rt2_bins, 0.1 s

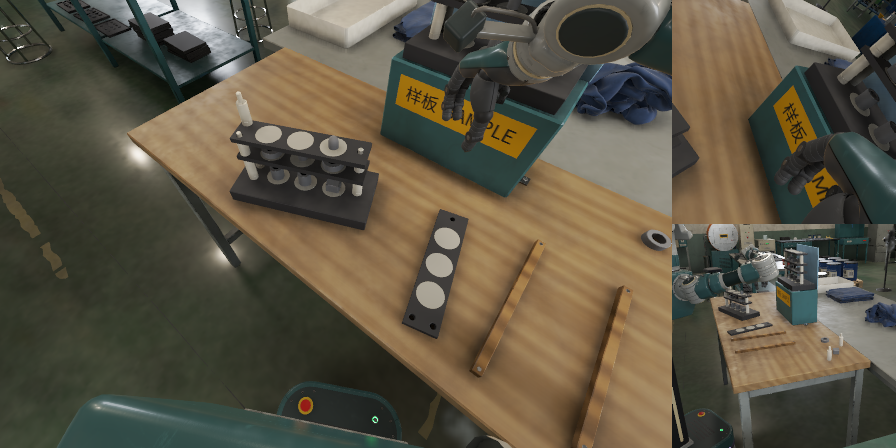R 508 -114 224, -1 -1 -100, 97 24 -1, 55, tips 15 11 124, 24 81 125, 6 81 125, -10 40 66, -21 39 59. Base. Camera 122 9 504, 54 9 -83, 17 -99 0

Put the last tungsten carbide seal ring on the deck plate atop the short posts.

0 127 124 127 128 128 128 109 128 128 128 128 128 128 128 128 128 128 128 128 128 128 128 128 128 128
